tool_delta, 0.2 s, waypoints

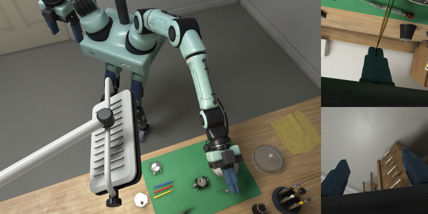R -324 558 691, 0 100 0, 90 0 -43, 94. L 219 749 216, 26 41 -88, 96 0 28, 1. Camera 828, 0 82 57, 100 0 0

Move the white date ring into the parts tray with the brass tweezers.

R500500499500500500500 L500500500501500500504
